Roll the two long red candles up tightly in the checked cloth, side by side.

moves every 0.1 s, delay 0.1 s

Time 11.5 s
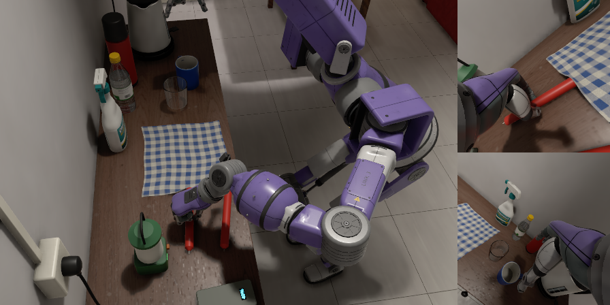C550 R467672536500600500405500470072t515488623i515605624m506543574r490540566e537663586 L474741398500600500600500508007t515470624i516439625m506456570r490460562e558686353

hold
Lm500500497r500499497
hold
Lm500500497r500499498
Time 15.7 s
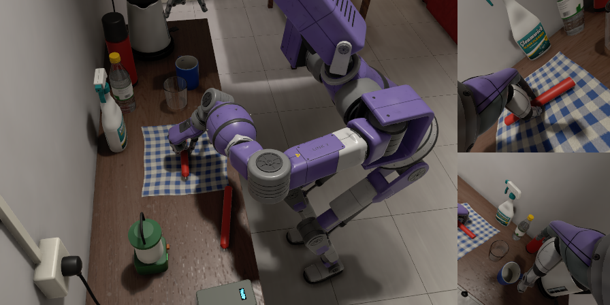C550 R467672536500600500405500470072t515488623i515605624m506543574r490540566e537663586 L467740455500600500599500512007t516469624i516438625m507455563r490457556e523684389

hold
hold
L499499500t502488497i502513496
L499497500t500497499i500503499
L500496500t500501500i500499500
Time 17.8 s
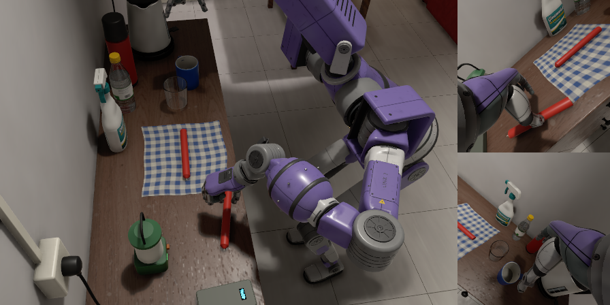C550 R467672536500600500405500470072t515488623i515605624m506543574r490540566e537663586 L497732403499600500600501495035t515488624i515419626m507456574r490460566e577682347

L505506492
L501504498
L500502499
hold
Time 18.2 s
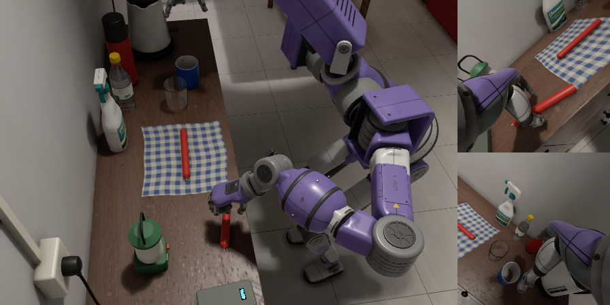C550 R467672536500600500405500470072t515488623i515605624m506543574r490540566e537663586 L500734399500600500600500494035t515488624i515419626m507456574r490460566e580683346

hold
hold
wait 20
L498508501t500495500i500505499
L497515501t500489500i500511499e494502502
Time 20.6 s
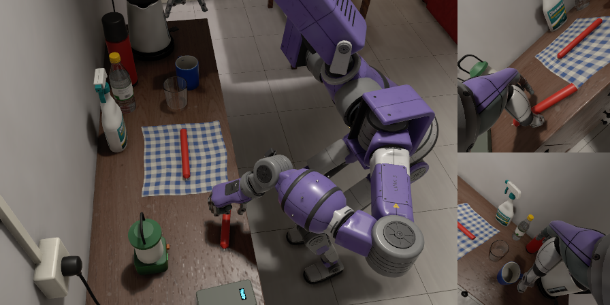C550 R467672536500600500405500470072t515488623i515605624m506543574r490540566e537663586 L499735399500600500600500494034t515487624i515420625m507456574r490460566e580683346

L498518501t500488500i500512500
L498514501t500489500i500511500
L500509501t500491500i501511500
Lt500491500i500505500
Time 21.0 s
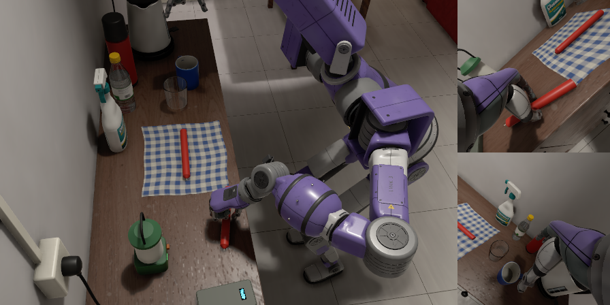C550 R467672536500600500405500470072t515488623i515605624m506543574r490540566e537663586 L499741400500600500600500494013t515473624i515435625m507456574r490460566e578685347

Lt500497500i500504500
Li500503499
Lt501492497i502512496m500500498r500500498
Lt502484495i503518494m500500497r500500497
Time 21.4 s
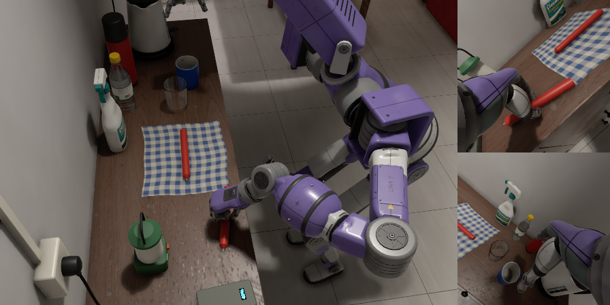C550 R467672536500600500405500470072t515488623i515605624m506543574r490540566e537663586 L499741400500600500600500494009t515471624i515438625m507456573r490460565e578685347

Lt502481494i503518494m500500497r500500497
L500500500t502481494m500500497r500500497
Li503518494m500500497r500500497
Lt502481494m500500497r500500497
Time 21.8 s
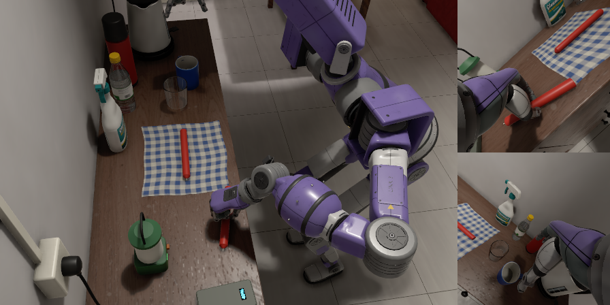C550 R467672536500600500405500470072t515488623i515605624m506543574r490540566e537663586 L499741400500600500600500494008t515470624i515439625m507456570r490460562e578685347

Lm500500497r500499497
hold
Rt500501500i500496501 Lm500500497r500499497
R502504498500497500500t500506502i500488502 L500495500
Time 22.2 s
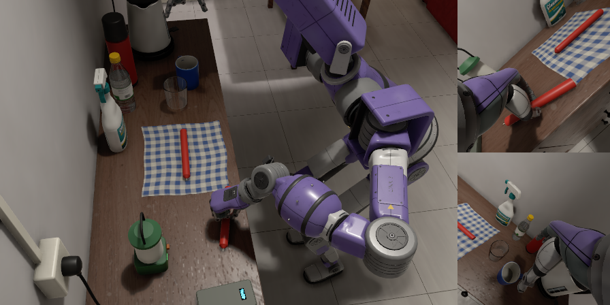C550 R467672536500600500405500470071t515488623i515604624m506543574r490540566e537663586 L499741400500600500600500494008t515470624i515439625m507456566r490459558e578685347

R505508495500492500500t500511501i500483501 L500487500m500500497r500499498
R509514491500487501500t500515501i500486501 L498478505
R512518489500484501500i500489500 L495473512
R513521488501482501500t500510500i500488500 L491479523500499499500
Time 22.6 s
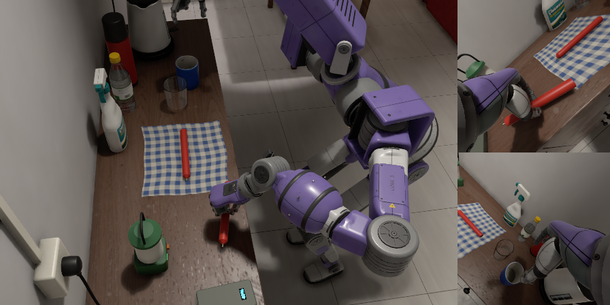C550 R471677532499600500411499454046t515503625i515586626m506543574r490540566e536671587 L498733402500600500600500494008t515470624i515439625m507456563r490458556e576682347

R512521487501481501500t500511500i500489500 L488490532500498499500e463493511
R512521487500481500500t500511500i500495500 L487498537500498500500e458493516
R513521487500481500500t500510500i500497500 L486500538500498501500
R513520488501482501500t500503500i500492499 L486501538500498500500
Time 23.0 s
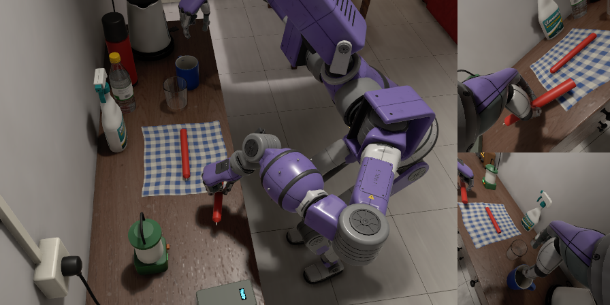C550 R476686527497600501427499431029t515515625i515576626m506543574r490540566e535681588 L492731416500600500600500497008t515470624i515439625m507456563r490458556e560679353

R513521487501482501500t500498500i500499500 L486501538500498500500
R513521487500481500500t500502500i500501500 L486500538500498500500
R513521487500481500500i500502500 L486500537500498501500e464496528
R513521488500481500500 L487500538500498501500
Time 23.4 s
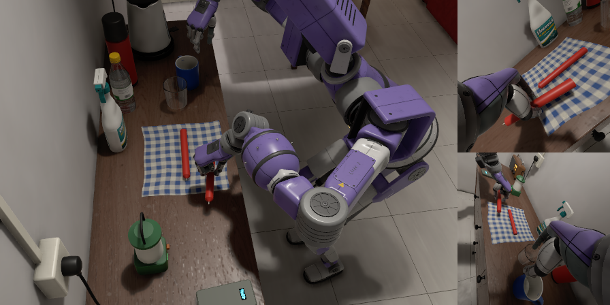C550 R482695521496600501449499414027t515517625i515574625m506543574r490540566e534690587 L486731433500600500600500500008t515470624i515439625m507456563r490458556e543679364

R513520488500482501500 L487500537500498500500
R513521487501481501500 L486500538500498500500
R513521487501482500500 L486500537500498500500
R513521487500481500500 L487505534500498500500e477501532
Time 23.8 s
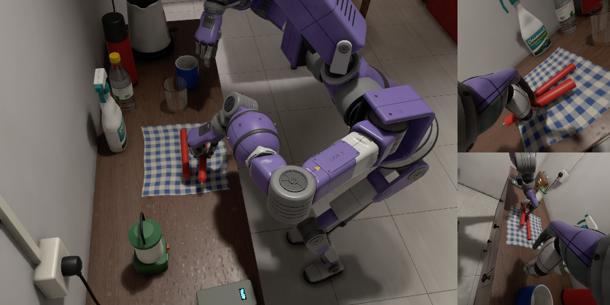C550 R487704516495600501474500403025t515519625i515574625m506543574r490540566e533696586 L480731448500600500600500504008t515470624i515439625m507456563r490458556e530679377

R512520487500481501500 L487513528500498501500e482505528
R512520487500481501500 L490517518e489509518
R513520488500482501500 L494518507e495510509
R511517490500485500500 L497515501501500500500
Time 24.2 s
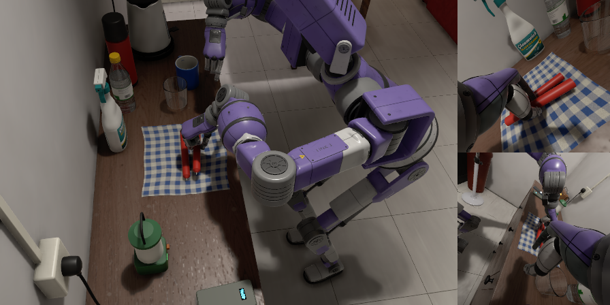C550 R493713511493600499502499400025t515519625i515574625m506543574r490540566e533698586 L476737457500600499600500505008t515470624i515439625m507456563r490458556e524682386

R508512493501489500500 L500511500
R505507496500494500500 L500506499
R502503498
R500501499500500500500
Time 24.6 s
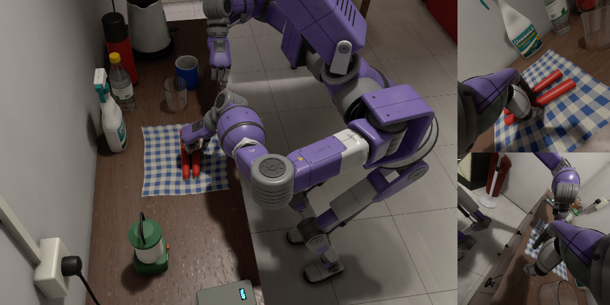C550 R495716509493600499512500401025t515519625i515574625m506543574r490540566e533698586 L475741456500600500600500505008t515470624i515439625m507456563r490458556e524684386

hold
hold
R499501498e500494501 L501499500t502483495i503516494m500499500r500499500
R499502496e500490502 L501498500t501492498i501507498
